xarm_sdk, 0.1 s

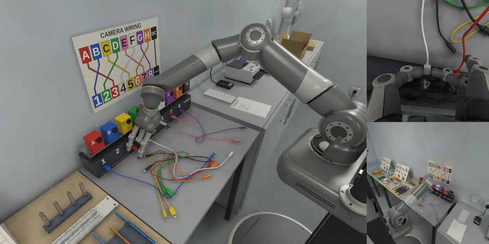R 672 346 896, 21 7 -97, -37 93 -1, 15, tips 0 -21 159, 30 95 177, 0 17 161, -30 95 176. Base. Camera 1 725 1558, 59 -54 -60, -67 -75 1
arm.set_servo_cartesian([671.9, 346.3, 896.3, -179.3, 12.9, -158.1])
arm.set_gripper_position(83)
arm.move_thumb(0.0, -21.2, 158.7)
arm.move_index(30.3, 94.9, 176.5)
arm.move_middle(0.0, 16.9, 160.8)
arm.move_ring(-30.3, 95.0, 175.7)
base.move(0.0, 0.0, 0.0)

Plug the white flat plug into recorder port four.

arm.set_servo_cartesian([675.9, 346.8, 896.9, -179.5, 13.1, -159.7])
arm.set_gripper_position(109)
arm.move_thumb(0.0, -23.8, 158.6)
arm.move_index(30.3, 95.1, 176.3)
arm.move_middle(0.0, 19.2, 160.7)
arm.move_ring(-30.3, 95.3, 175.5)
